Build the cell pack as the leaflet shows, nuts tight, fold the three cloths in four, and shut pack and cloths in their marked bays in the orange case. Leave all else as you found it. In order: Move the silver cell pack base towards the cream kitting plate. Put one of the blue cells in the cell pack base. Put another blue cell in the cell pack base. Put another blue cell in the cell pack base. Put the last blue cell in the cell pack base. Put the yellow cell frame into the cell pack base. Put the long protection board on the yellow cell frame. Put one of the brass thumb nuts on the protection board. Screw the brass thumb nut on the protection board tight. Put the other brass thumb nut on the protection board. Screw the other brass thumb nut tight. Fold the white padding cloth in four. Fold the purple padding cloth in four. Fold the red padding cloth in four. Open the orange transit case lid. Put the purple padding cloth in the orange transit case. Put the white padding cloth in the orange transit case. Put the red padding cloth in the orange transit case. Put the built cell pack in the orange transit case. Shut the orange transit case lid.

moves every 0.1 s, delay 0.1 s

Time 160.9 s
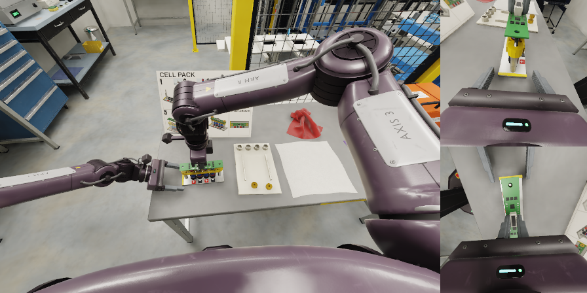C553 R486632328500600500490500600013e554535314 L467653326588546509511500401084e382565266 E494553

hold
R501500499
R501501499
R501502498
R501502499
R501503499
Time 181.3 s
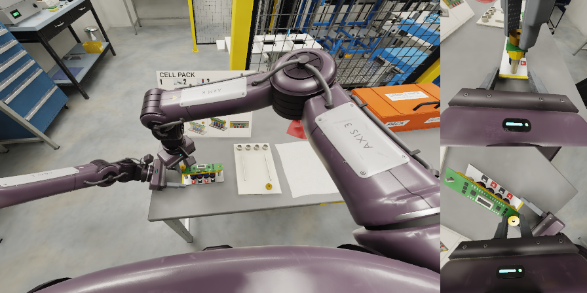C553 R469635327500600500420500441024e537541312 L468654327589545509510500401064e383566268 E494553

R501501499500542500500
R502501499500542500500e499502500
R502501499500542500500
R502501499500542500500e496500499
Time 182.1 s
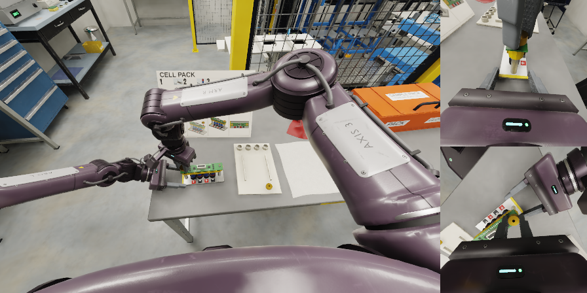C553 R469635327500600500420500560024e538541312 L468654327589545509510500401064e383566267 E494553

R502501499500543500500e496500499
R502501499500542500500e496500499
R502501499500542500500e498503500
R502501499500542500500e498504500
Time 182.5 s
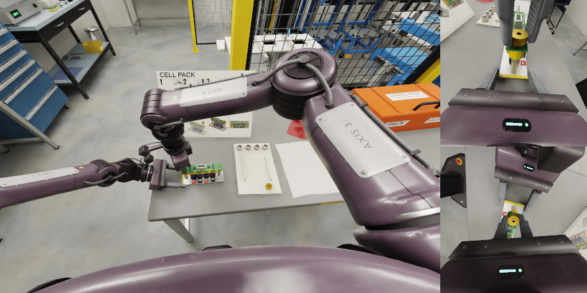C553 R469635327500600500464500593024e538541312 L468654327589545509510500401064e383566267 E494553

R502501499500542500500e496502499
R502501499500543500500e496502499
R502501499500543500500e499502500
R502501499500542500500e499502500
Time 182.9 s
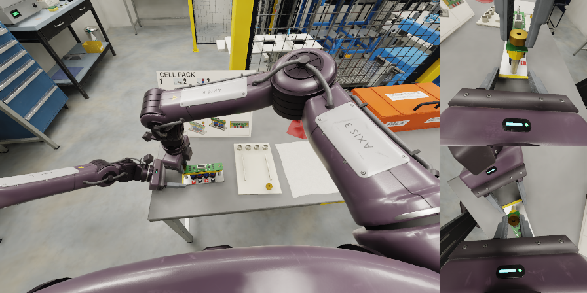C553 R469635327500600500527500596024e538541312 L468654327589545509511500401064e383566267 E494553

R502501499499542500500e496501499
R502501499500542500500
R502501499500541500500
R502501499500534500500
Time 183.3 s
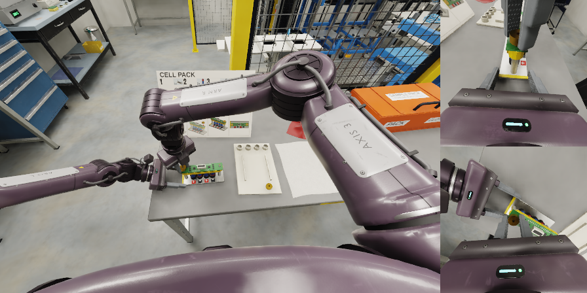C553 R469635327500600500579500561024e538542312 L468654327589545509511500401064e383566267 E494553

R502501499500524500500e499502500
R502501499500513500500
hold
hold
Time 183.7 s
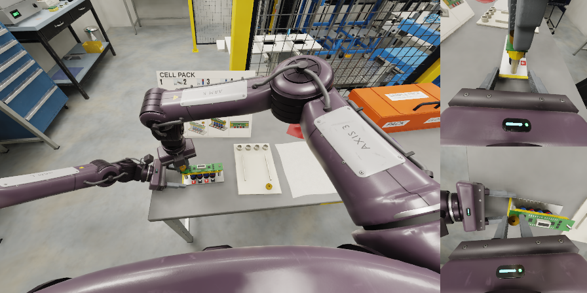C553 R469635327500600500594500535024e538544313 L468654327589545509511500401064e383566267 E494553

R502501499500500500512
hold
hold
hold
hold
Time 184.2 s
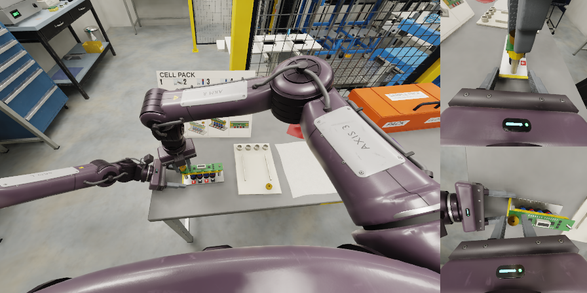C553 R469636327500600500594500535036e538544313 L468654327589545509511500401064e383566267 E494553

hold
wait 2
R501499499500490500500
R501499499500477500500
R501499498500464500500e495489497
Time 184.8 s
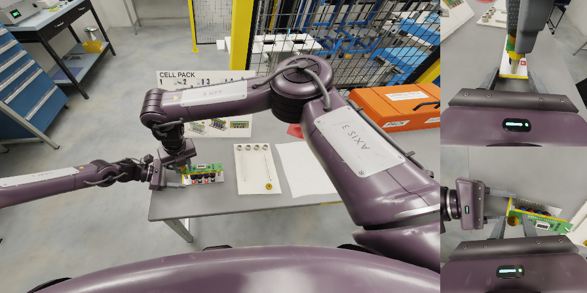C553 R469636327500600500586500550036e538543312 L468654327589545509510500401064e383566267 E494553

R501499499500455500500
R501499499500451500500
R501499499500450500500e494486495
R501499499500450500500
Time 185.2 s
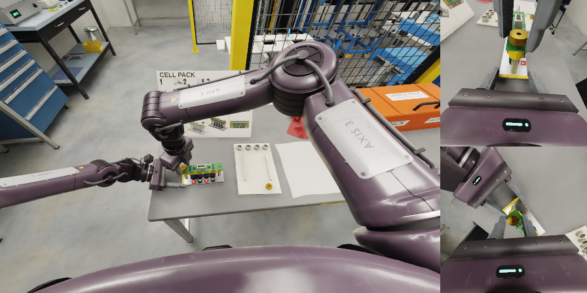C553 R469636327500600500540500592036e536538311 L468654327589545509510500401064e383566267 E494553

R501499499500450500500
R501499498500451500500e493486494
R501499499500451500500
R501499499500450500500e495492495
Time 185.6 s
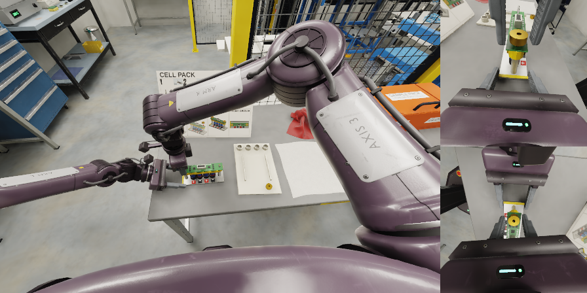C553 R469636327500600500457500590036e533530308 L468654327589545509511500401064e383566267 E494553

R501500499500450501500e498500499
R502500499500450500500e499501500
R502499499500450500500e498501500
R501499499500450500500e499502500
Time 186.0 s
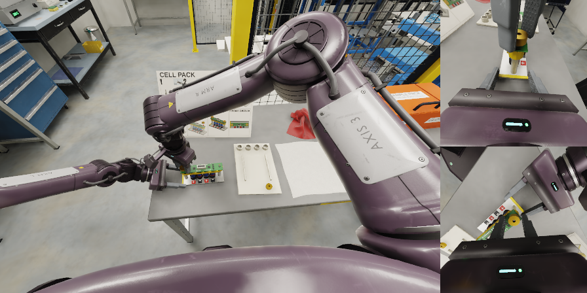C553 R469636326500600500410500543036e533529308 L468654327589545509510500401064e383566267 E494553

R501499499500450500500e500504501
R501500499500450500500
R501499499500450501500e498499499
R501499499500450501500e500503501
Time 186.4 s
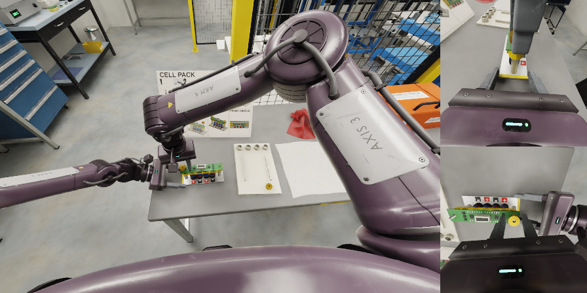C553 R469636327500600500405500469036e533529307 L468654327589545509510500401064e383566267 E494553

R501499499500450500500e498502500
R501499499500450500500e497501499
R501499499500450500500e499502500
R502500499500450500500e499504501
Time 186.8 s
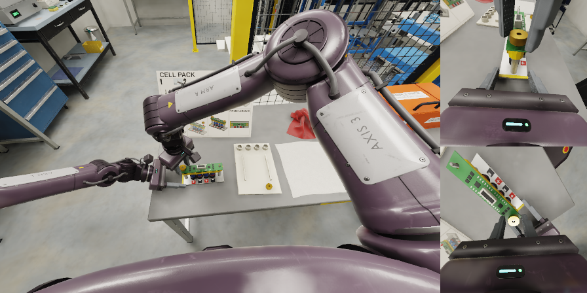C553 R469635327500600500462500407036e533529307 L468654327589545509510500401064e383566267 E494553

R501500499500450500500e499502500
R501499499500450501500e498501500
R501499499500450500500e499502500
R501499499500451500500e499502500
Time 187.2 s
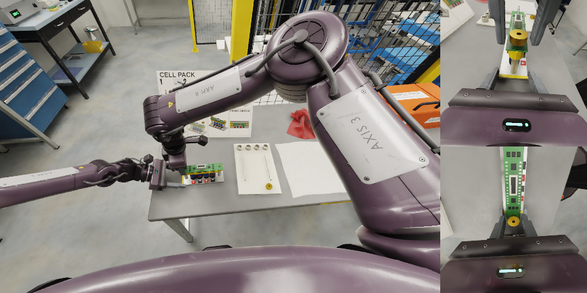C553 R469636327500600500528500404036e533529308 L468654327589545509510500401064e383566267 E494553

R501500498500450500500e497500499
R501499499500450500500e498500499
R501499499500452500500
R501499499500461500500
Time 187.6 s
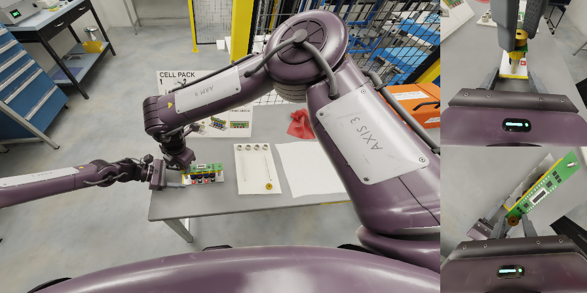C553 R469635327500600500591500458036e532527307 L468654327589545509510500401064e383566267 E494553

R501499499500472500500
R501499499500485500500
hold
hold
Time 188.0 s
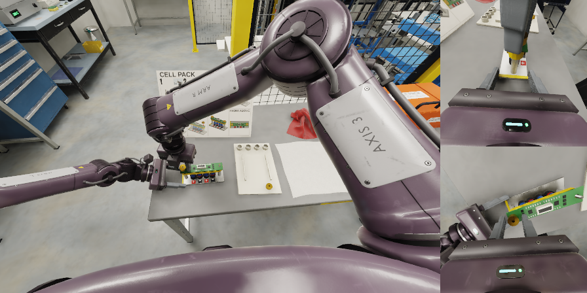C553 R469635327501600500599499483036e531525305 L468654327589545509510500401064e383566267 E494553

R501500499500500501465
hold
R502499499500500500500
hold
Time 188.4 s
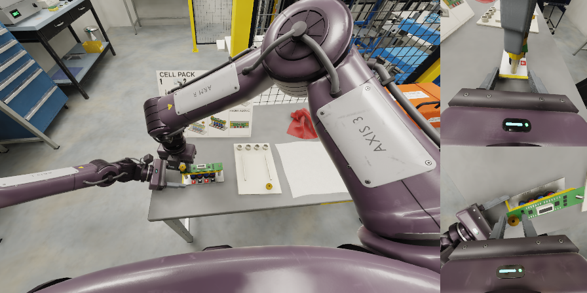C553 R469635327500600500599500483028e531525305 L468654327589545509510500401064e383566267 E494553

hold
hold
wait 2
R502499499500510500500
R502499499500522500500
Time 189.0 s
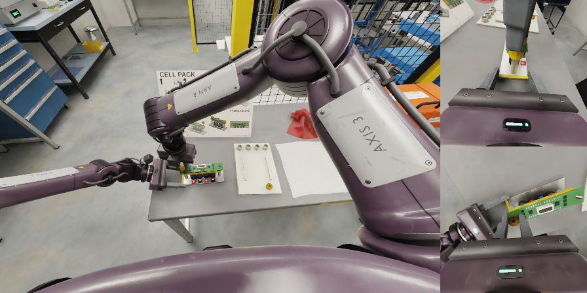C553 R469635327500600500599500484024e531525305 L468654327589545509510500401064e383566267 E494553

R502499499500534500500
R502499499500542500500
R502499499500546500500
R502499499500547500500
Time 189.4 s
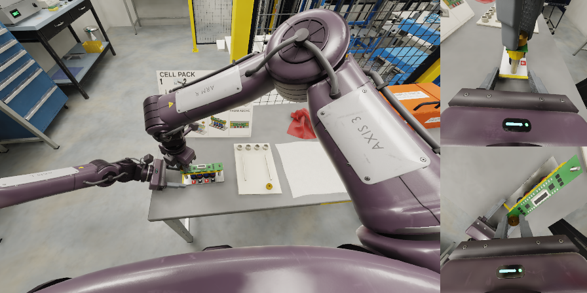C553 R469635327500600500574500433024e534531309 L468654327589545509511500401064e383566267 E494553

R502499499500547500500
R502499499500547500500 L501499499500500501500
R502499499500547500500
R501499499500547500500
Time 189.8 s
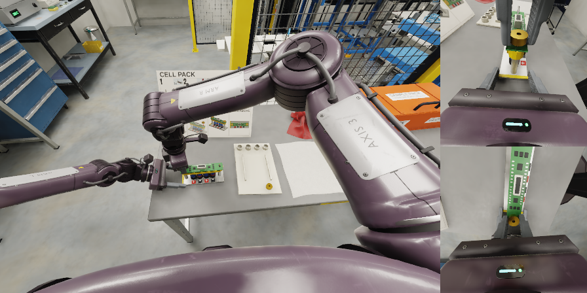C553 R469635327500600500511500401024e537537311 L468654327589545509510500401064e383566267 E494553

R501499499500547500500
R501499499500547500500e499507501
R502499499500547500500
R502499499500547500500e496501499
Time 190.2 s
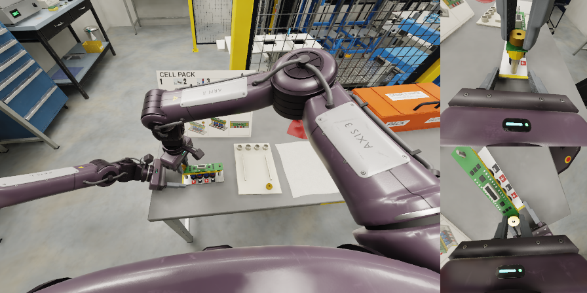C553 R469636327500600500443500418024e538542312 L468654327589545509510500401064e383566267 E494553

R502499499500547500500e497499499
R502499499500546500500e497499499
R502499499500547500500
R501499499500547500500e496501499
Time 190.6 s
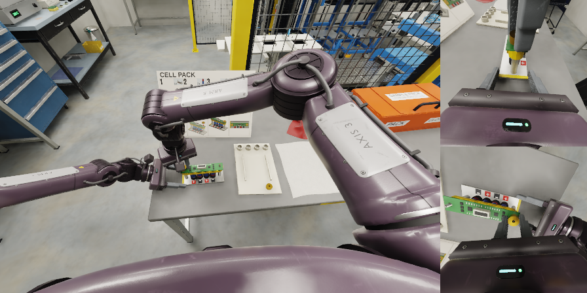C553 R469636327500600500403500476024e538542312 L468654327589545509510500401064e383566267 E494553

R502499499500547500500
R502499499500546500500e497500499
R502499499500546500500e495497498
R502499499500547500500e497499499
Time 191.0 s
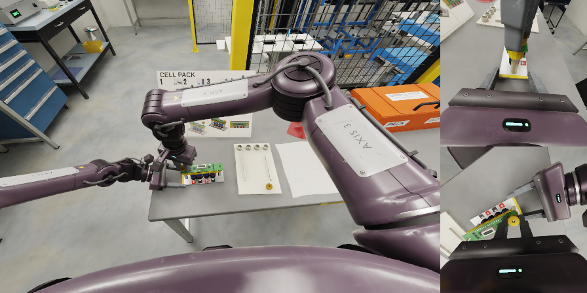C553 R469636326500600500407500538024e538542312 L468654327589545509510500401064e383566267 E494553

R502499499500547500500e496500499
R502499499500547500500e496501499
R502499499500547500500e496501499
R502499499500546500500e498504500
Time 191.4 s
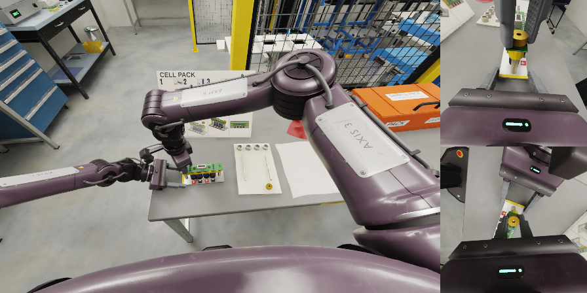C553 R469636327500600500464500593024e538541312 L469654327589545509510500401064e383566267 E494553

R502499499500546500500e496501499
R502499499500547500500e497500499
R502499499500547500500e497499499
R502498499500547500500e496501499
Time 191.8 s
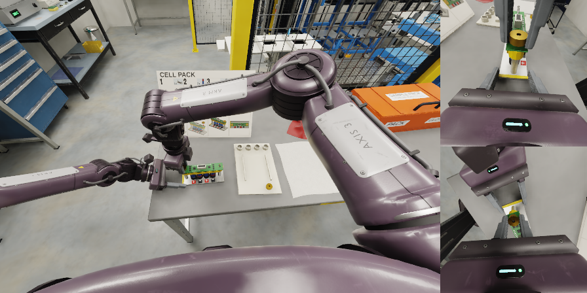C553 R469636327500600500525500597024e538541312 L469654327589545509510500401064e383566267 E494553

R502499499500547500500e497500499
R502499499500545500500
R502498499500537500500
R502498499500527500500
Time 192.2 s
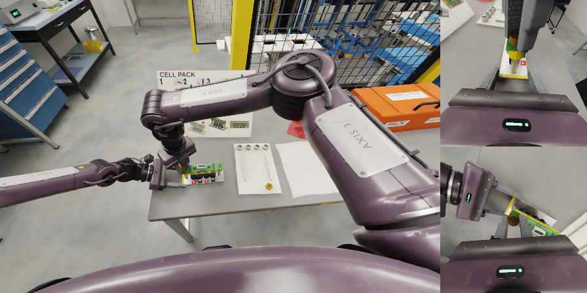C553 R469636327500600500582500557024e538542312 L469654327589545509510500401064e383566267 E494553

R502498499500514500500
L500499499
hold
hold
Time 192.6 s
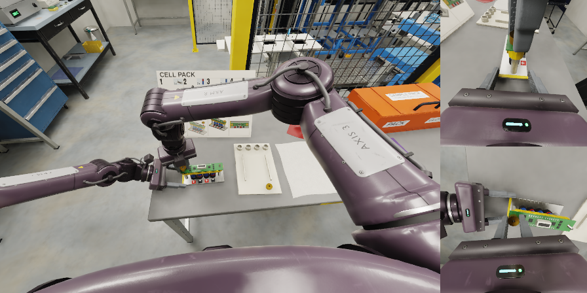C553 R469636327500600500594500535024e539544313 L468654326589545509510500401064e383565267 E494553

R501499499500500500513
hold
hold
hold
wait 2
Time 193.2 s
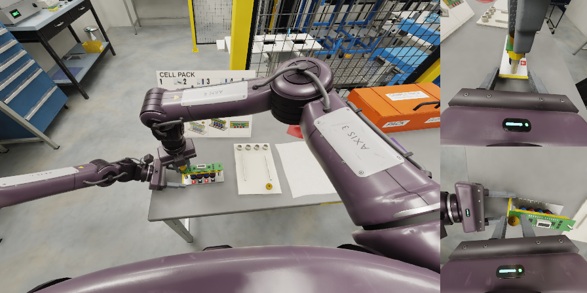C553 R469636327500600500594500535036e538544313 L468654327589545509510500401064e383566267 E494553

hold
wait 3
R501499498500489500500
R501499498500477500500e496492498
R502499499500465500500
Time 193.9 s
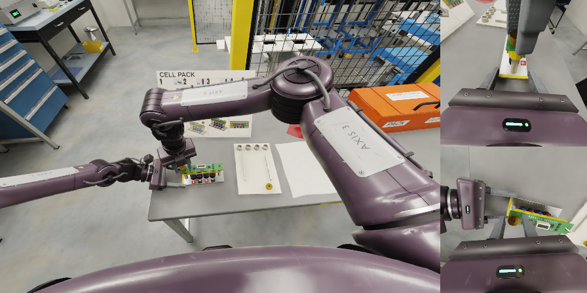C553 R469636326500600500589500546037e538544313 L468654326589545509510500401064e383566267 E494553

R501499499500455500500
R501499499500451500500e494488496
R501499499500450500500
R501499499500450500500e493484494
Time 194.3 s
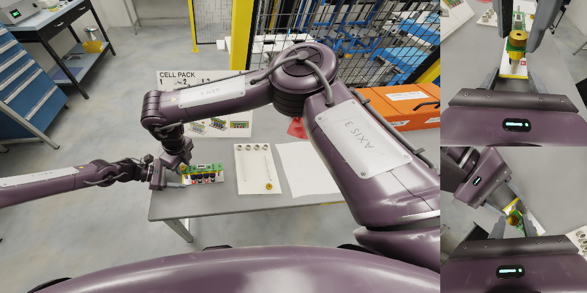C553 R469636327500600500540500592037e537539311 L468654327589545509510500401064e383566267 E494553

R501499499500450500500
R501499499500450500500
R502500499500450501500
R502499499500451501500
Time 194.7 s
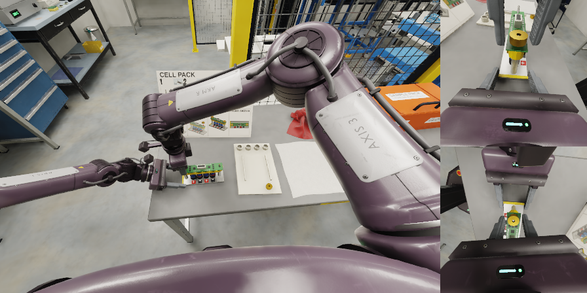C553 R469636327500600500456500590037e534531308 L468654327589545509510500401064e383566267 E494553

R501499498500450500500e495494496
R501499498501450500500e497500499
R501499499500451500500e500503501
R501499499500450500500e499504501
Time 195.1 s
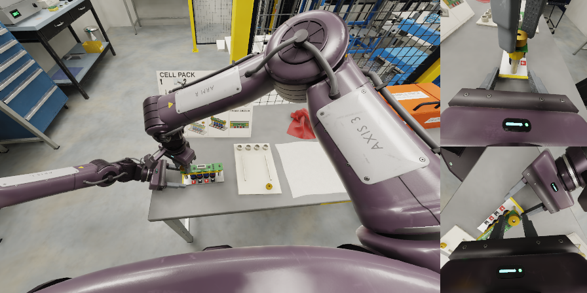C553 R469636326500600500410500543037e533529307 L468654327589545509510500401064e383566267 E494553

R501500499500450501500e499502500
R502500499500450500500e499502500
R502499499500450500500e499504501
R501499499500450500500
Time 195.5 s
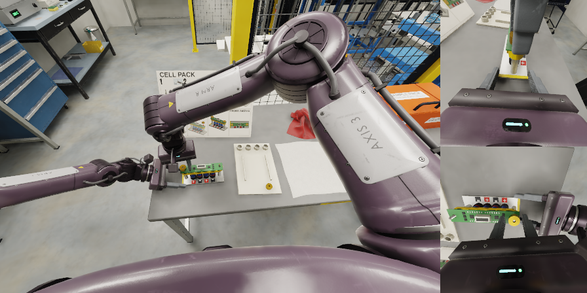C553 R469636327500600500405500469037e533529308 L468654327589545509510500401064e383566267 E494553

R501499499500450500500e497498498
R501499499500450501500e499503501
R501499499500450501500e500503501
R501499499500450500500e498503500
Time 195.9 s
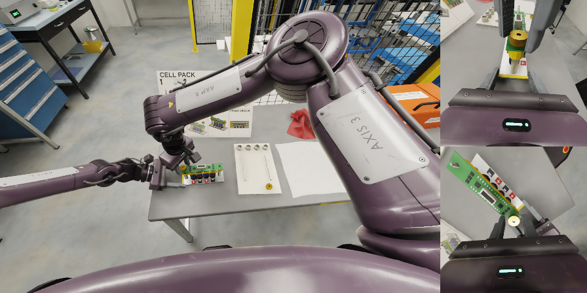C553 R469636327500600500453500412037e533529308 L468654327589545509511500401064e383566267 E494553

R501499499500450500500e497501499
R501499499500450500500e498502500
R502499499500450500500e499504501
R501500499500450500500e499502500
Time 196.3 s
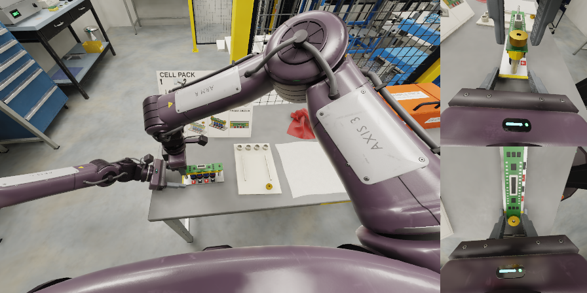C553 R469636327500600500528500404037e533529307 L468654327589545509510500401064e383566267 E494553

R501500498500450500500e498500499
R501499498500450500500
R501499499500452500500
R501499499500461501500
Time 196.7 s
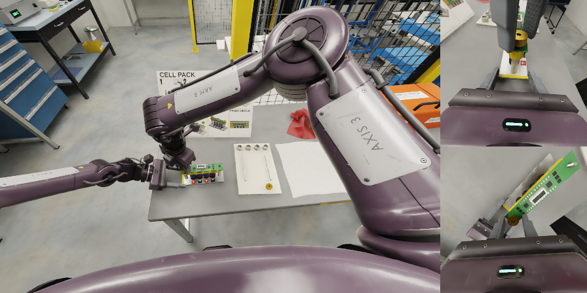C553 R469636326501600500591499458037e531526306 L468654327589545509510500401064e383566267 E494553

R501499499500472501500
R502499499500485500500
hold
hold
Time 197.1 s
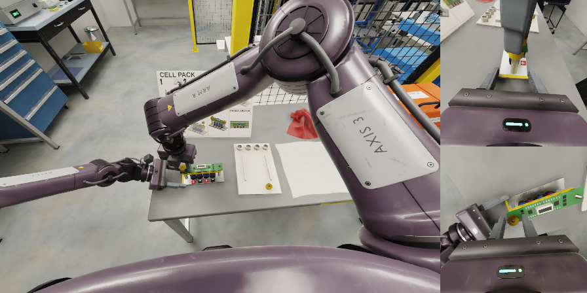C553 R469636327500600500599500483037e530524304 L468654327589545509510500401064e383566267 E494553

R501499499500500500464
hold
hold
hold
hold
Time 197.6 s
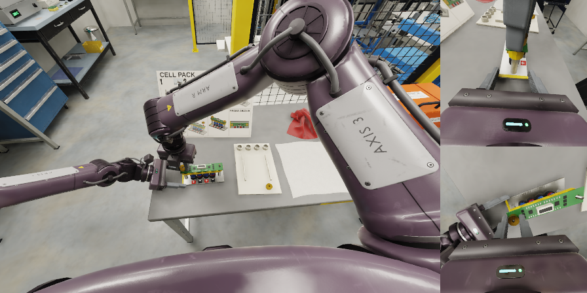C553 R469636327500600500599500484024e530524304 L468654327589545509510500401064e383566267 E494553

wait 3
R502500499500509500500
R502500499500520500500
R502500499500530500500
R502499499500538500500
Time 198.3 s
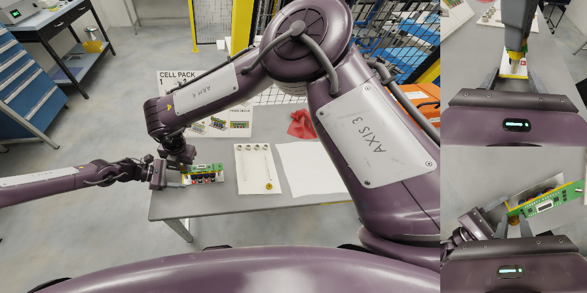C553 R469636327500600500595500470024e531525305 L468654327589545509510500401064e383566267 E494553

R502499499500541500500
R502499499500542500500
R502500499500541500500
R502500499500541500500
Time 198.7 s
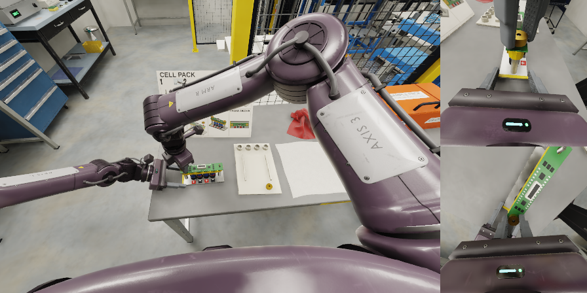C553 R469636327500600500561500421024e534530308 L468654327589545509510500401064e383566267 E494553

R502500499500542500500
R502499499500542500500
R502499499500541500500
R502499499500541500500
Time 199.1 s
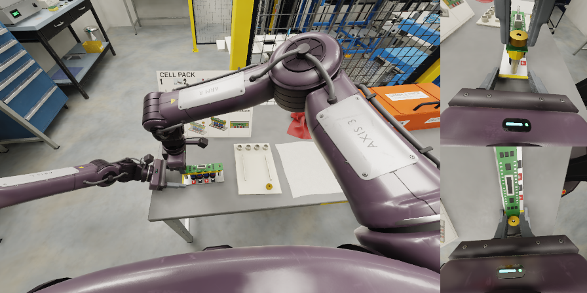C553 R469636327500600500501500400024e536536311 L468654327589545509510500401064e383566267 E494553

R502499499500542500500
R502499499500542500500
R502500499500541499500e498505500
R501500499500541499500e497500499
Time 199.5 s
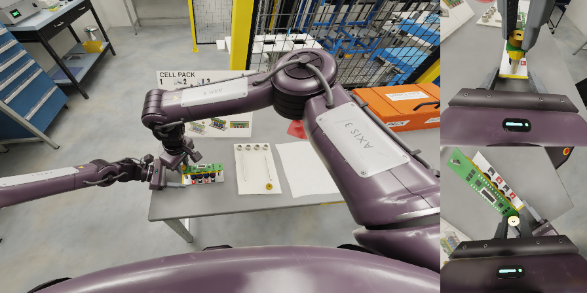C553 R469636327500600500441499419024e538542312 L468654327589545509510500401064e383566267 E494553

R502499499500542500500e497499499
R502499499500540500500
R502499499500533499500e496502499
R502499499500524499500e495496498
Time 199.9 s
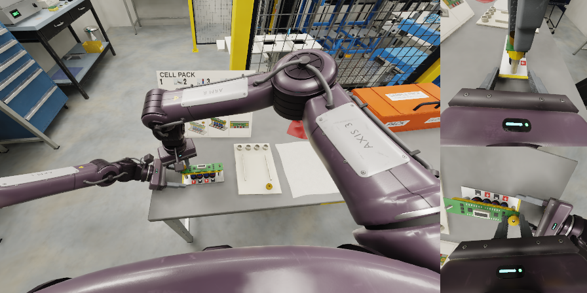C553 R469636327499600500403499475024e538542312 L468654327589545509510500401064e383566267 E494553

R502499499500512500500
hold
hold
R502499499500509499500
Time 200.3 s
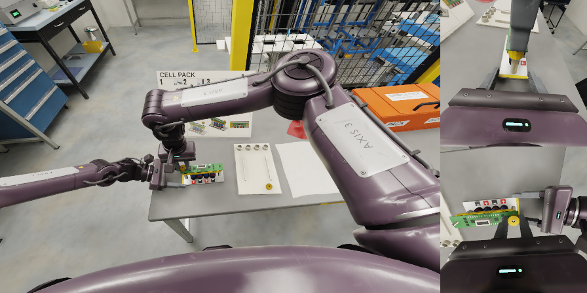C553 R469636327499600500400499491024e538541312 L468654327589545509510500401064e383566267 E494553

R502499499500519499500
R502499499500529500500e497499499
R502499499500537500500
R502499499500541500500e497500499
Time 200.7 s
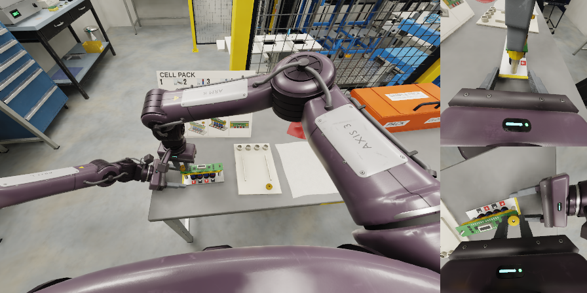C553 R469636326500600500402500518024e538542312 L468654327589545509510500401064e383566267 E494553

R502499499500541499500e495498498
R502499499500541499500e495497498
R502499499500542499500
R502499499500542500500e496500499
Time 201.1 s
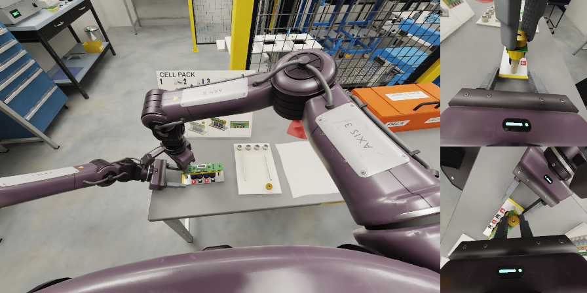C553 R469636327500600500437500578024e538542312 L468654327589545509510500401064e383566267 E494553

R502499499500542500500
R502499499500541500500e497499499
R502499499500541499500e495498498
R502499499500542499500e497501499
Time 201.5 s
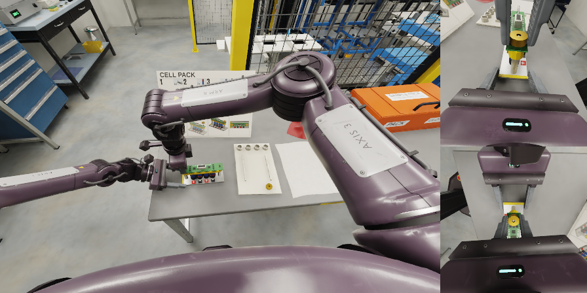C553 R469636327499600500488500599024e538541312 L468654327589545509510500401064e383566267 E494553

R502499499500542500500e496501499
R502499499500541500500e496500499
R502499499500541500500e496501499
R502499499500542500500
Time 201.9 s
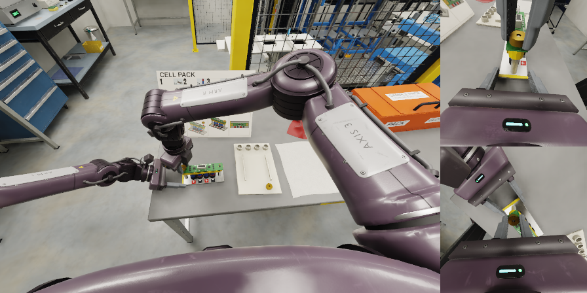C553 R469636327500600500556500583024e538541312 L468654327589545509510500401064e383566267 E494553

R502499499500540500500
R502499499500532500500e498504500
R502499499500523500500e495495498
R502499499500513500500
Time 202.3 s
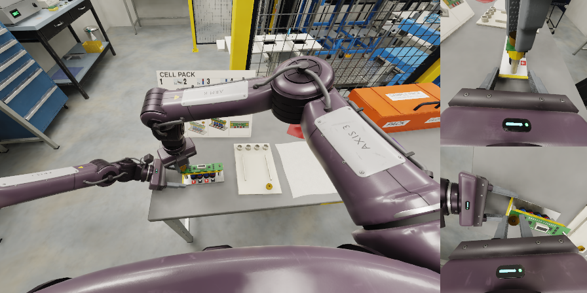C553 R469636326500600500589500545024e538544313 L468654326589545509510500401064e383566267 E494553

hold
hold
R502499499500499500513
hold
hold
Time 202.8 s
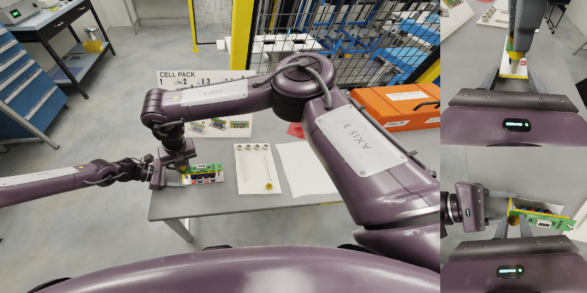C553 R469636327500600500594500535024e538543312 L468654327589545509510500401064e383566267 E494553

hold
hold
R500499498500500500500
hold
